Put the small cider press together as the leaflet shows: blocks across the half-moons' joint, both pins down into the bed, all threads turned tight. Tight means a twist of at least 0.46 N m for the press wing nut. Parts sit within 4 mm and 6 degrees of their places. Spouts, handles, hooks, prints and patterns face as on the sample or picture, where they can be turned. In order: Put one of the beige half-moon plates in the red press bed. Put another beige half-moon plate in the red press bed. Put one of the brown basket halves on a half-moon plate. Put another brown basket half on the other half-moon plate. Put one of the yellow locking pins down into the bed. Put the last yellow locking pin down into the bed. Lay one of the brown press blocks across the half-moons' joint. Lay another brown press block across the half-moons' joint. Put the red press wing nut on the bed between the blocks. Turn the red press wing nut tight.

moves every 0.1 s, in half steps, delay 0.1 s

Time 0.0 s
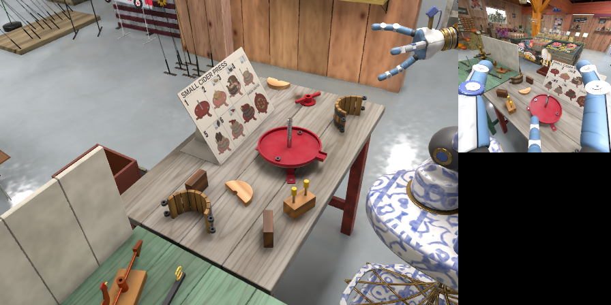C539 R598622495401512496501543590142t500418647i571541647m429541647e657590421

hold
R498500501500500497500
R489502505500496490500
R471504511503488478500
R450508519506480464500
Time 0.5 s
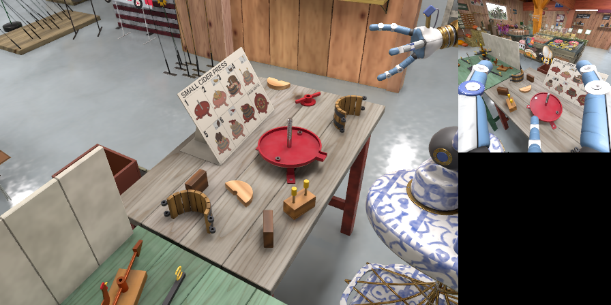C539 R595623496403521492501542591142t500418647i571541647m429541647e655589423

R431508524509476451500
R410504526516472444500
R388498523523470441500
R366492517529470444500
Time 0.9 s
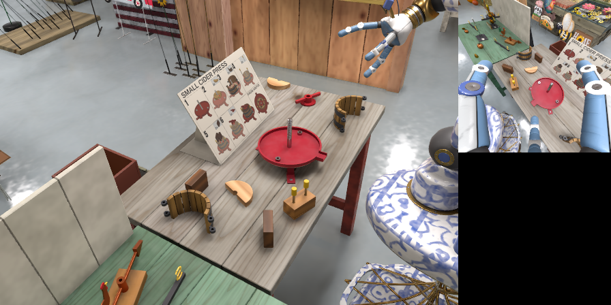C539 R577625501423560478497531595142t500418647i571541647m429541647e644584436

R346486504534472452500
R336478486538472464500
R335472468536474478500
R344470453532478489500
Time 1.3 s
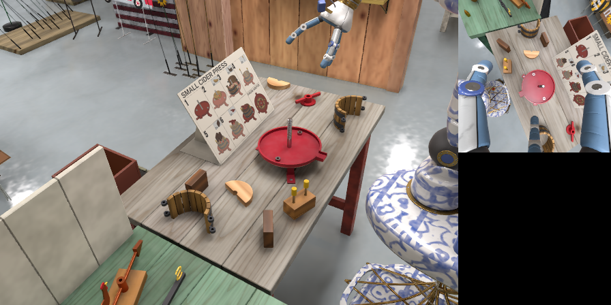C539 R547622500448583483485511598142t500418647i571541647m429541647e631583446

R362468447528482497500
R393472449520486503500
R428478459512490506500
R461486477506496505500
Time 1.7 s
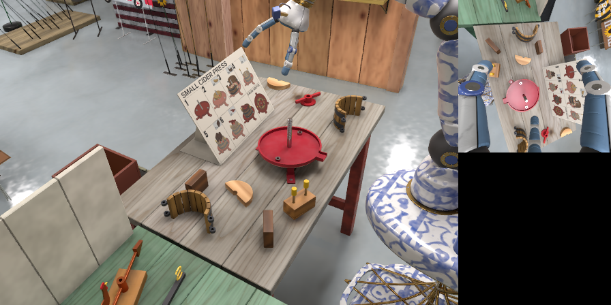C539 R518615489452587492472493596142t500418647i571541647m429541647e613586452

R487494492
R499498498500500503500
hold
R501500502
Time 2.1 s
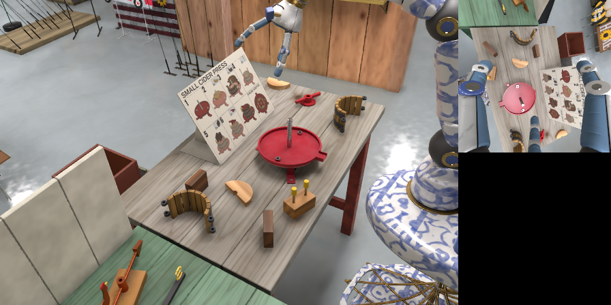C539 R516615488451587493471492595142t500418647i571541647m429541647e613586452

R501498502
R500490500e505488506
R500476500e505474506
R501470502e503468500
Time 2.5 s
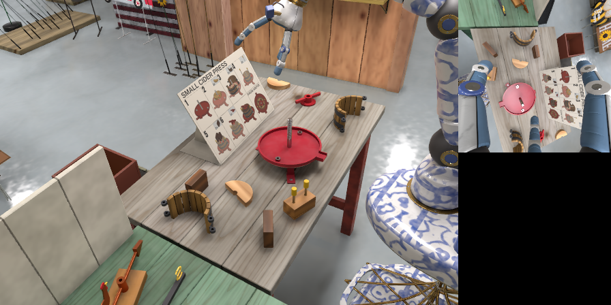C539 R516612488451587493472492596142t500418647i571541647m429541647e613583453

R500476500e502474499
hold
hold
hold
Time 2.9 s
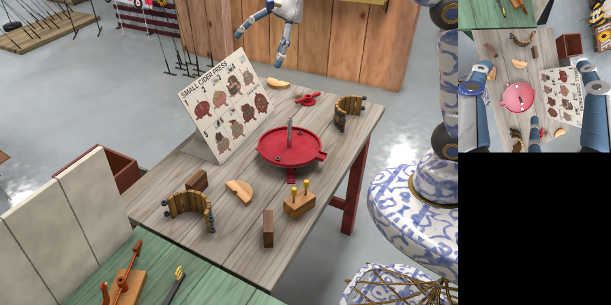C539 R516609488451587493471492595142t500418647i571541647m429541647e614580453

hold
hold
B502497500
B508489500
B517478500
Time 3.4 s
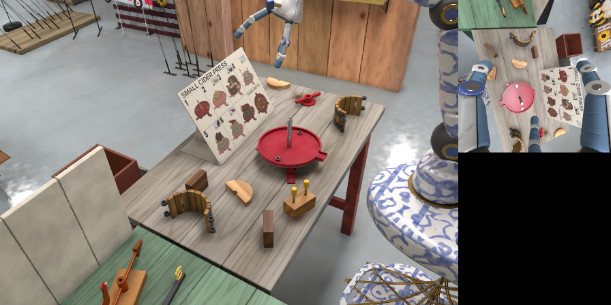C539 R517609490451587493472491595142t500418647i571541647m429541647e614580455

B525468500
B530460501
B534455501
B536453500
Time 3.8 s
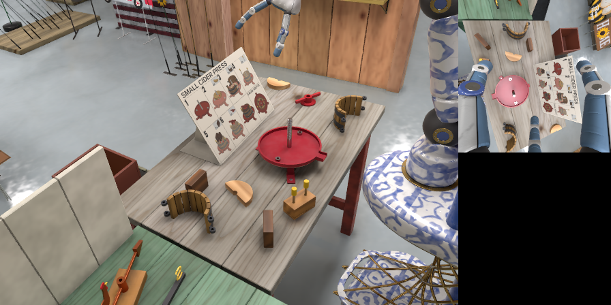C539 R518609511451587493471492595142t500418647i571541647m429541647e615580476

B536452500
B534455501
R502498499 B530460501
B524468500
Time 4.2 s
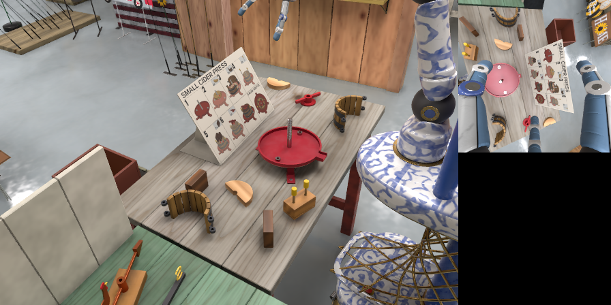C539 R520609536451587492471492595142t500418647i571541647m429541647e617580501

B517476500
B509487500
hold
hold
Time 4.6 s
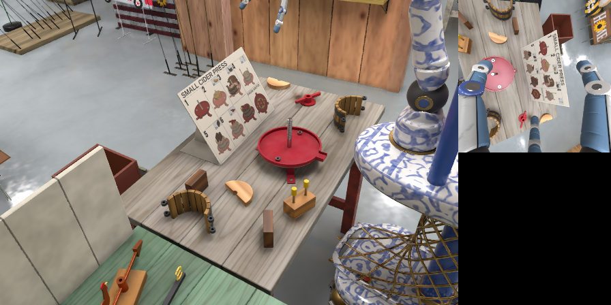C539 R521609544451587492471492595142t500418647i571541647m429541647e618580509

hold
hold
R502514516502502499500t500503500i498499500m502499500
R505532534502504499500t500508500i493496500m507496500
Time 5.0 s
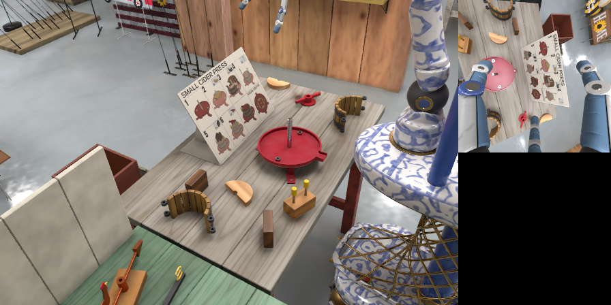C539 R521610545451587493472491596142t500419647i570541647m430541647e618580509

R507550554502508496500t500512500i490494500m510494500
R511562569505510494500t500510500i491495500m509495500
R511570576510512493500t500508500i491495500m509495500
R512572578511512492500t500506500i491495500m509495500
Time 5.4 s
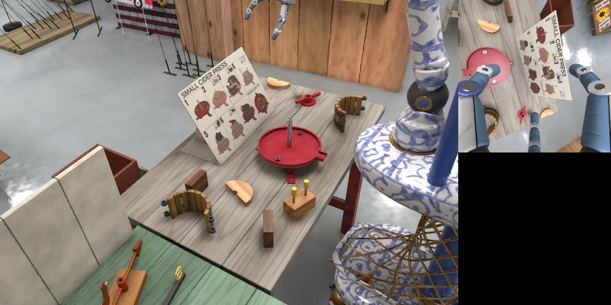C539 R523623559454589500478489597119t500432647i559534647m441534647e617581512

R513570575513514491500t500505500i491495500m509495500
R510572575514514492500t500506500i491495500m509495500
R510572575514514492500t500507500i491495500m509495500
R511570576514514492500t500507500i491495500m509495500
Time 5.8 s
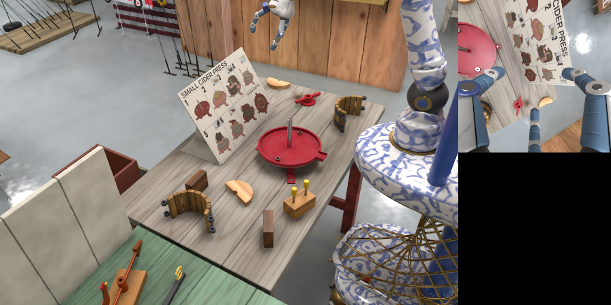C539 R526640576461591512487481597097t500440647i547527647m453528647e612583516

R511570576514512492500t500508500i496498500m504498500
R511572576512512493500t500508500i497498500m503498500
R511574576509512496500t500497500
R511574579509512498500t500505500i486492498m514492498
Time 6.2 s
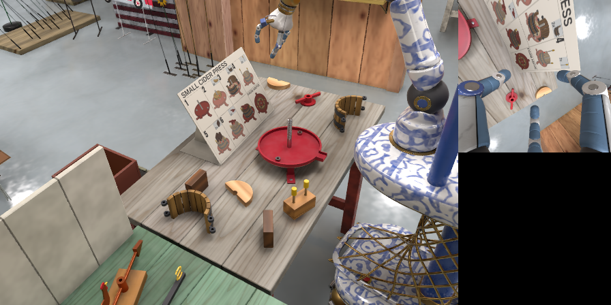C539 R528655593467591523494474596084t500448647i542525647m458525647e606587523

R511572579506512501500t500502500i499499500m501499500
R512570578504512502500m498501500
R512570578502510503500t500502499
R510572577499510506500i503502500
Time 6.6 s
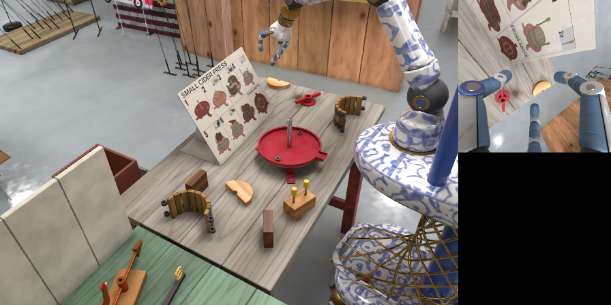C539 R531671611468591528503471596079t500450647i540523647m460523647e600594533

R510572577498508507500t500502500
R511572579498508507500
R511572579496508508500
R512572578496508508500
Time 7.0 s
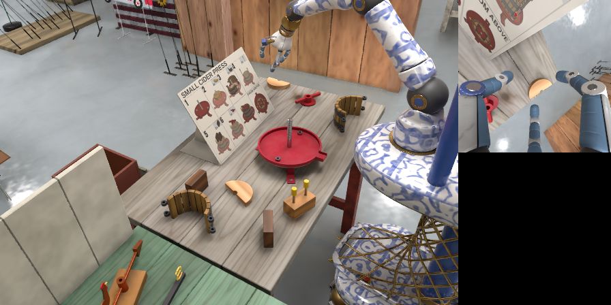C539 R533687628466590527510475596079t500452647i542524647m459524647e597605547

R514572579498508507500
R511572579498510507500
R510572577499510506500
R510568575502508506500
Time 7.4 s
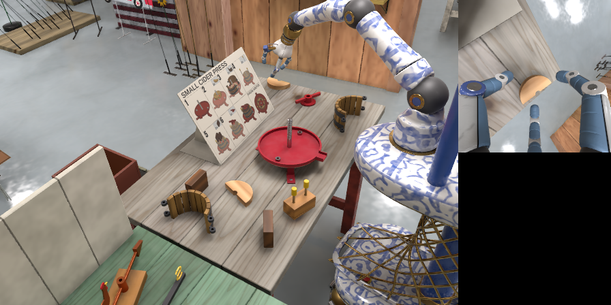C539 R536703645465590527517478596079t500452647i542524647m459524647e596623561

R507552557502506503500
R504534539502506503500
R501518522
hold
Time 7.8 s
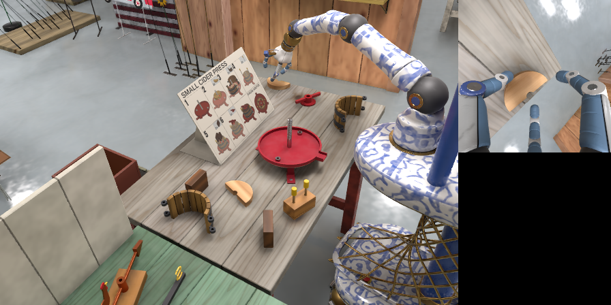C539 R537712654464589529521477595079t500452647i542524647m459524647e596635567

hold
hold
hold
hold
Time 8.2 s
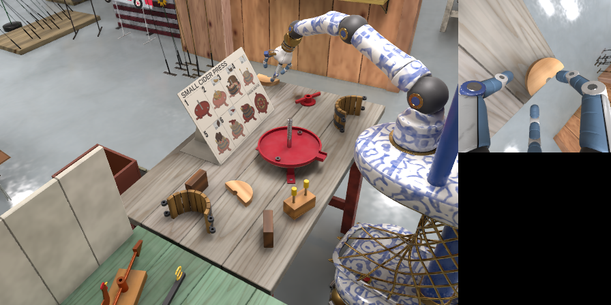C539 R537712655464588530521477595079t500452647i542524647m459524647e596635567

hold
R500498500
hold
R500498500
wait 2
B502499500
B510496500
B520491500
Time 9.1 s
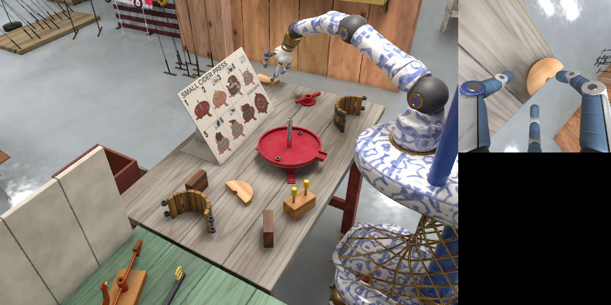C539 R537712655464588530521477595079t500452647i542524647m459524647e596634567

B527487500
B530486500
B529487500
B523489500
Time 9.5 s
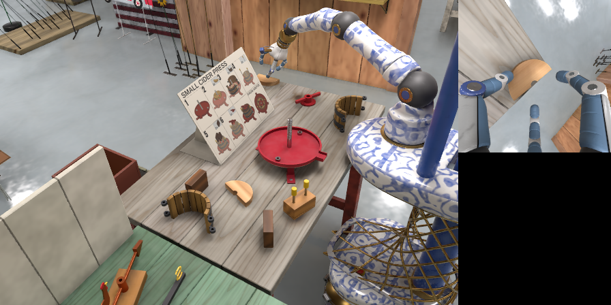C539 R531712667464588530521477595079t500452647i542524647m459524647e590634581

B514493500
hold
hold
hold
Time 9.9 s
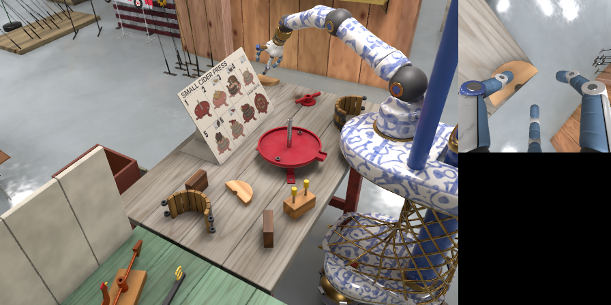C539 R529712673464588530521477595079t500452647i542524647m459524647e589634585

hold
R492500489496500495500
R482498476494498492500
R477498472493498490500
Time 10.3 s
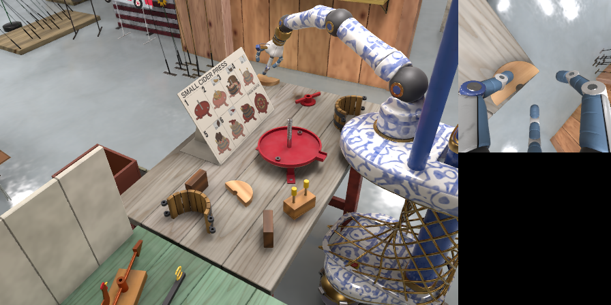C539 R529712671465589529521478595079t500452647i542524647m459524647e588635584

R479500475492498493500
R489500485495498496500
R496498495
hold
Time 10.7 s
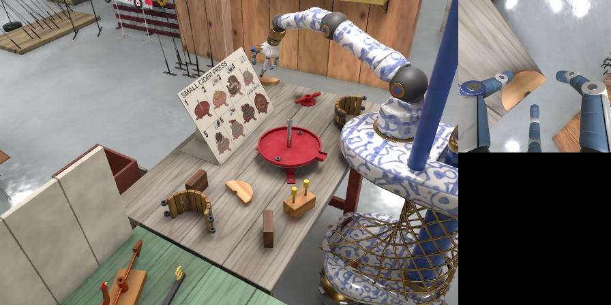C539 R525712666469592524518481596079t500452647i542524647m459524647e584637583

R500500500
hold
hold
R500516500502500499500
R502534499
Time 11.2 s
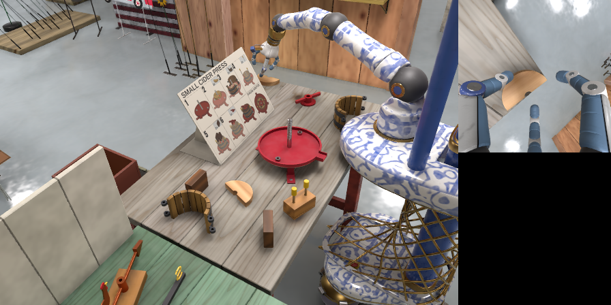C539 R525713666470592524518481596079t500452647i542524647m459524647e584637583

R502542499
R502540499
R499534498
R498528497
